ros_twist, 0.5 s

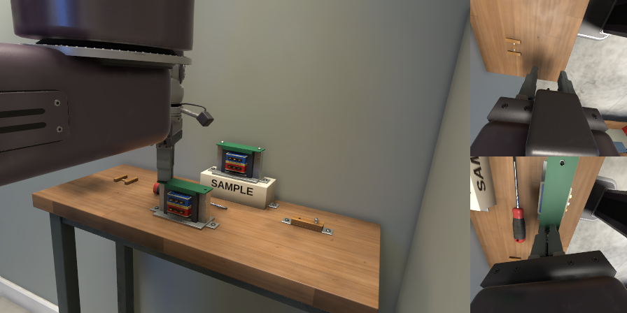R 396 7 92, -1 0 -100, -94 -35 1, 8. L 381 213 148, -1 0 -100, -100 0 1, 43. Base. Camera -141 -394 323, 88 39 -27, 42 -90 7

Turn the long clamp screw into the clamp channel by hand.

right_twist: {linear: {x: 0.000, y: -0.001, z: 0.000}, angular: {x: -0.02, y: -0.01, z: -2.24}}
right_gripper: {position: 0.000}
left_twist: {linear: {x: 0.000, y: 0.000, z: 0.000}, angular: {x: 0.00, y: 0.00, z: 0.00}}
left_gripper: {position: 0.043}
cmd_vel: {linear: {x: 0.000, y: 0.000}, angular: {z: 0.000}}
